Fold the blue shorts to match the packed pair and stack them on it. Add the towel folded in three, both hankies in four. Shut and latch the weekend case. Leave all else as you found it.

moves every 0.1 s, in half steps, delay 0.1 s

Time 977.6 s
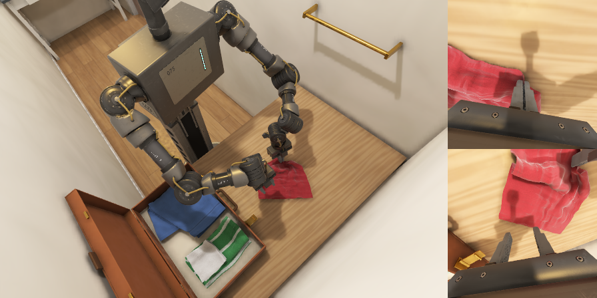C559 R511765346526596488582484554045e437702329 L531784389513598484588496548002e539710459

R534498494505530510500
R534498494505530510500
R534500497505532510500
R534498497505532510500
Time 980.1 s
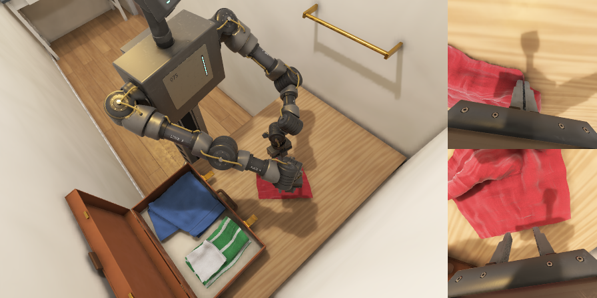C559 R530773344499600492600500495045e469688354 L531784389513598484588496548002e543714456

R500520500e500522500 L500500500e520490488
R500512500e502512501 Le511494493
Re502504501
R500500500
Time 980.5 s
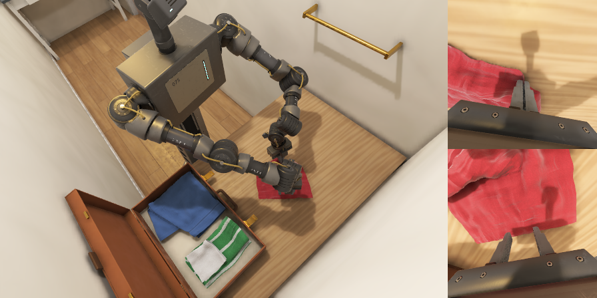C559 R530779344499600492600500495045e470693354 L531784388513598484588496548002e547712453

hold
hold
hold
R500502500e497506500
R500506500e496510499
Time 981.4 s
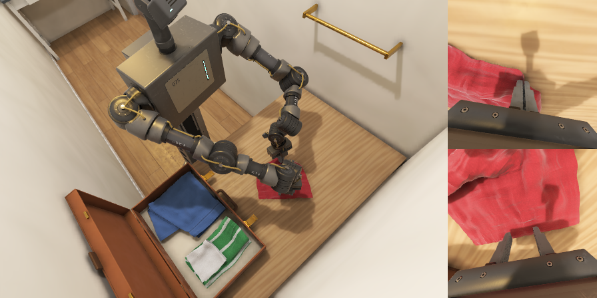C559 R530781344499600491600500495045e468695354 L531784388513598484588496548002e548712453

R498518499e493516502
R500516500497500500500e493518502
R500512500e493514502 L500500500
R500508500e494514500
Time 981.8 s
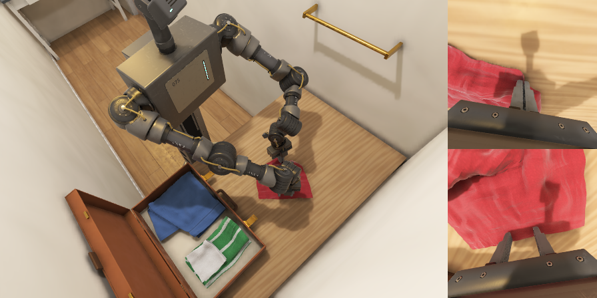C559 R530784344499599489600500495045e467698354 L531784388513598484588496548002e548712453

R500504500
hold
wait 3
R498502499
R498504499
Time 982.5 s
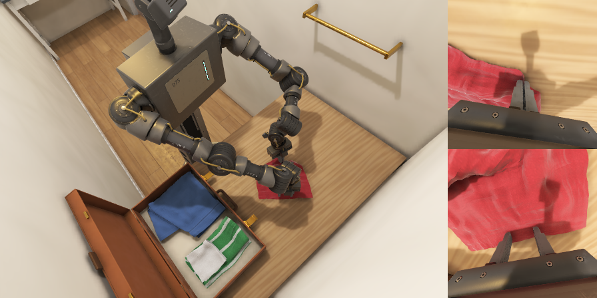C559 R530785344499599489600500495045e467700355 L531784389513598484588496548002e548712453

R498508499
R500508500
R500506500
R500506500
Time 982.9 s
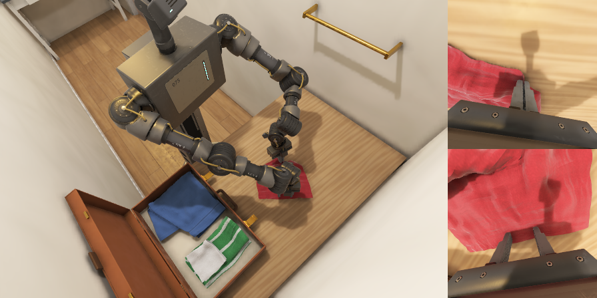C559 R530786344499599489600500495045e467700355 L531784388513598484588496548002e548712453

hold
hold
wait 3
L503498500
L504494501498502499500e509488502
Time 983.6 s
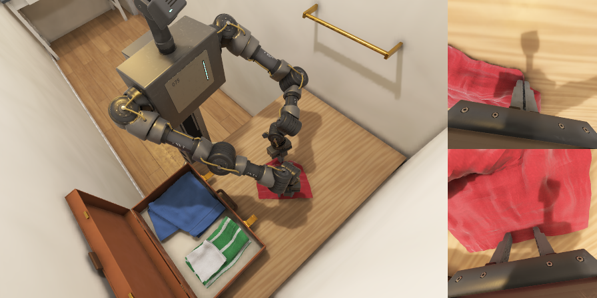C559 R530786344499599489600500495045e467700355 L531784389513598484588496548002e548712453

L506492502e513482503
L506490502498504499500e512482505
L506490502e512486505
L506490502499504502500e510486506
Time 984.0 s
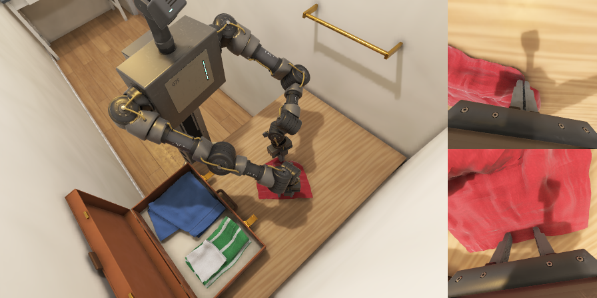C559 R530786344499599489600500495045e467700355 L532782389514598483588496546002e549709454

L505492504499504502500e510488506
L507490504498504499500e510488506
L507490504498504499500e510488506
L509490502500504500500e509488508
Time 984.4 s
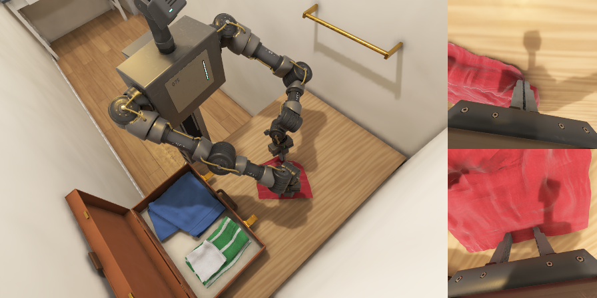C559 R530786344499599489600500495045e467700355 L533780390513597482590496544002e552707455

L507490504500504500500e509488508
L507490504498504499500e509488508
L507492504498504499500e511488509
L509492502497506500500e511486509
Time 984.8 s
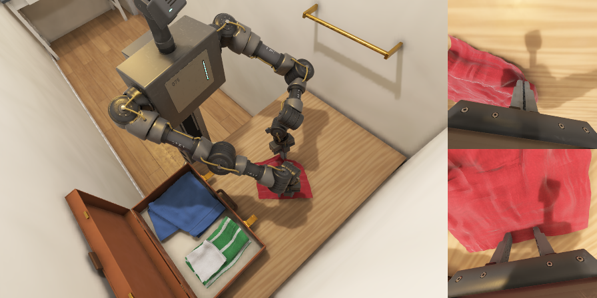C559 R530786344499599489600500495045e467700355 L534778391513597480591496542002e553704456

L509492502
L507492504500504500500
L507492504500504500500
L509492505500506500500e509484505
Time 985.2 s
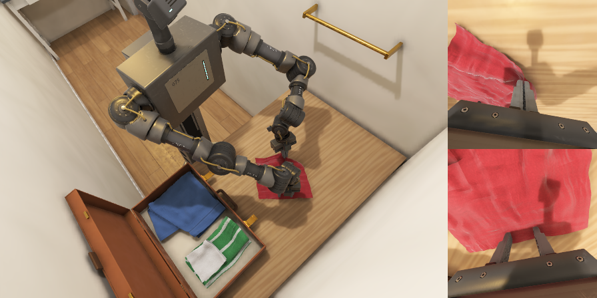C559 R530786344499599489600500495045e467700355 L535777391513597479592496539002e555702458

L510492503500506500500e510482506
L510494503501504498500e509486505
L509494505501504498500e507488504
L509494505501506498500e507486504
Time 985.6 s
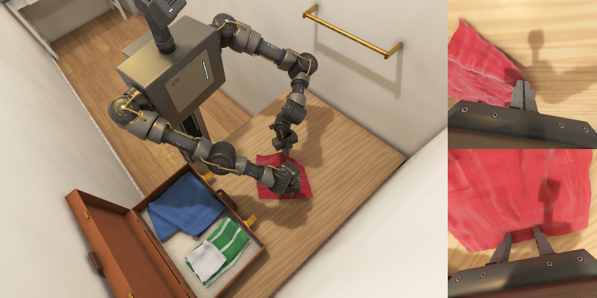C559 R530786344499599489600500495045e467700355 L537775392512597479593496536002e557700459

L510492503e508488506
L510494503500504500500e508488506
L510494506501504498500e508488506
L510494506501506498500e508486506
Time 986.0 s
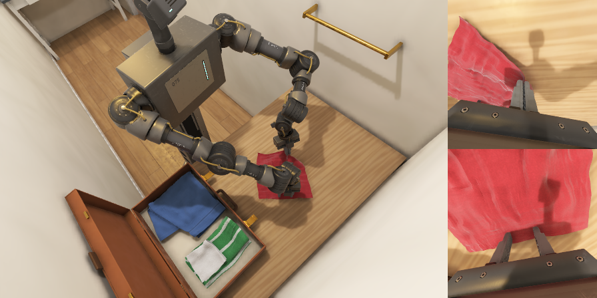C559 R530786344499599489600500495045e467700355 L539774393513597479594495533002e558697460

L510494503501506498500e508488506
L510496503e508488506
L510494503500504500500e506488505
L512494505500506500500e506484505
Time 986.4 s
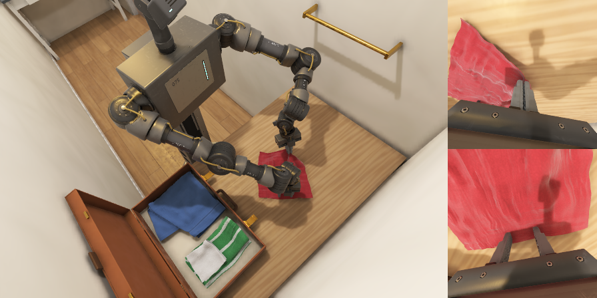C559 R530786344499599489600500495045e467700355 L541773394513597479595494530002e560695461

L512496505501506498500e508486506
L512496505501504498500e506488505
L510496503501504498500e506488505
L510496503500504500500e506484505
